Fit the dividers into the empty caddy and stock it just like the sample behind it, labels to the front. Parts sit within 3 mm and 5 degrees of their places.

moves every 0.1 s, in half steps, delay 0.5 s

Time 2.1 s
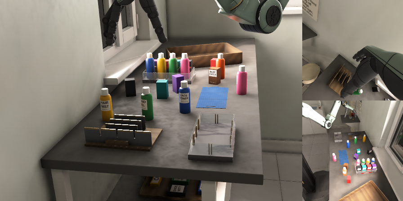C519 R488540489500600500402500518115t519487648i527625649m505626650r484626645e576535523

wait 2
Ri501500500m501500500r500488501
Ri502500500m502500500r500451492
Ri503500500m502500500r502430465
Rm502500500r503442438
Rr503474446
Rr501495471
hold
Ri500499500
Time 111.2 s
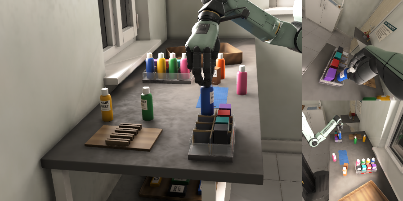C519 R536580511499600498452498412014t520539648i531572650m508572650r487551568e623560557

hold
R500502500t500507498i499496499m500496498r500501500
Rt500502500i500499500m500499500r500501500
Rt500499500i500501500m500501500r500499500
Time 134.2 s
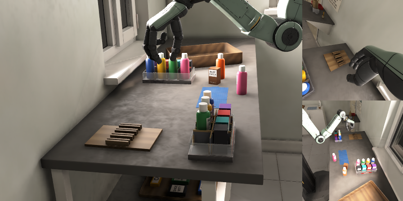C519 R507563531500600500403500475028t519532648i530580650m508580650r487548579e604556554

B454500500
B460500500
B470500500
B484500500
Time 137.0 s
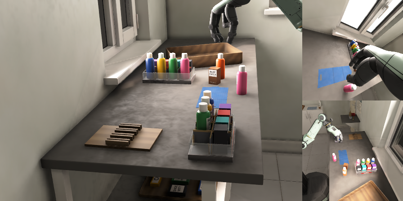C519 R565562581499600499450500587030t519532648i530581650m508581650r487548579e651560554

R510554504500520498500
R502528502500510498500
R500508500
hold
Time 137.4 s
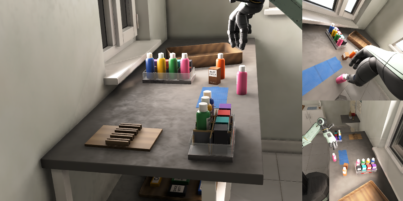C519 R579573590499600499489500599030t519532648i530581650m508581650r487548579e662561554

hold
R498508500
R496516500
R498524500
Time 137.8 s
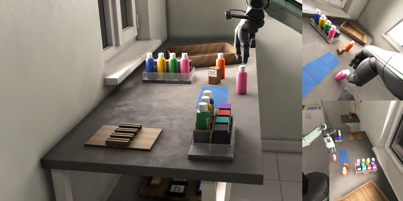C519 R582583591500600500503500600030t519532648i530581650m508581650r487548579e663561553

R500528500
R500526500
R500522500500502500500
R500512500
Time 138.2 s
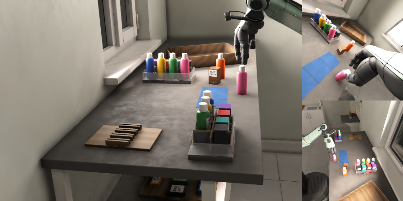C519 R581584591500600500502500600030t519532648i530581650m508581650r487548579e664561553

hold
R500500500
hold
Rt500501500i500499500m500498500
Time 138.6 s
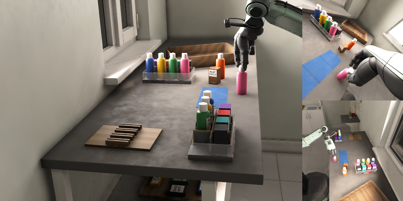C519 R581590591500600500503500600030t519532648i530581650m508581650r487548579e666561553

Rt500504500i500496500m500495500
Rm500495500
Rt500504500i500496500m500495500
Rt500503500i500496500m500495500
Rt500503500i500496500m500495500
Rt500503500i500495500m500495500
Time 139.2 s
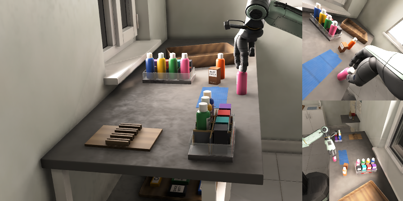C519 R581591591500600500503500600027t519533648i530579650m508579650r487548579e666561553

Rt500499500i500495500m500499500
Rt500501500i500499500m500499499
Rt501506498i500499499m500497498r500500499
Rt501509498r500500496
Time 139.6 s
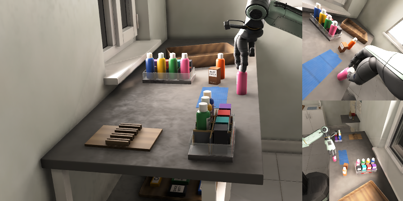C519 R581591591500600500503500600017t519537648i530574650m508573650r487548579e666561553

hold
R500496500500498500500i499497499m500496499r500500496
R500472500500490500500i499496499r500500497
R498442498500480500500r500500497
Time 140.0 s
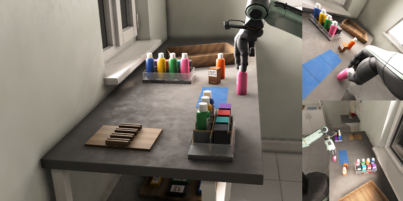C519 R581591591500600500503500600016t519536649i531572650m508571650r487548579e666561553

R496416492500466500500r500501497
R493404484500454500500t500508498m499495498r500501497
R485402467500444500500t501509498i499496499r500501497
R478410453500440500500r500501497
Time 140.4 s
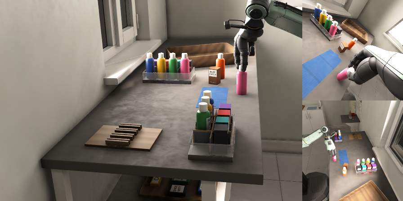C519 R581588591500600500500500600015t520538648i530573650m508571650r487549574e666561553

R470428439500438500500m500495498
R465448427500436500500r500501498
R461468421498436500500
R459484419498436500500
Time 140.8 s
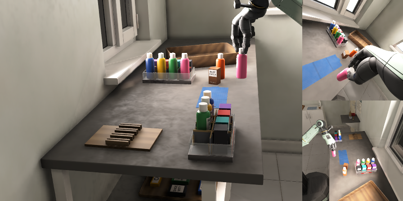C519 R579568587500600500466500594014t520538648i530573650m508571650r487550570e663561553

R461494417498436500500
R461500417498436500500
R461502421498436500500
R461502421498436500500
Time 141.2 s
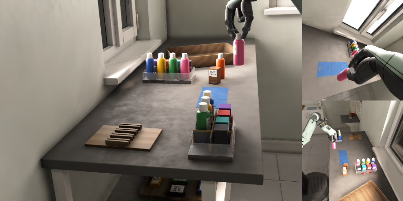C519 R572555572500600501426499567014t520538648i530573650m508571650r487551568e657560553

R463502421496436500500t499509497i500495498r500501500
R463502423496436500500
R461500423498436500500
R463502423498438500500
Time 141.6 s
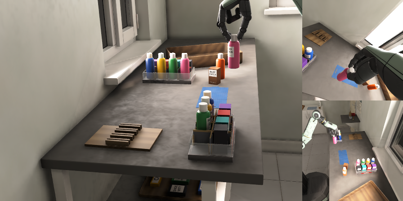C519 R564554554500600502403500524014t520538648i530573650m508571650r487551567e652560553

R463502423496438500500
R463502421496436498500
R463502421498436498500
R461502421498436500500
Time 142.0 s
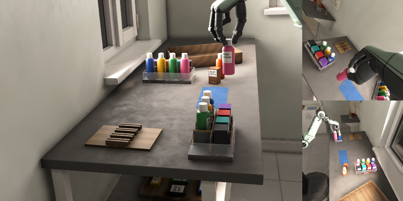C519 R555554536500600502403500474014t519538648i531572649m508571650r487552567e643559552

R461502419496436500500
R461500417496438498500
R459500415498438498500
R459502415498438500500
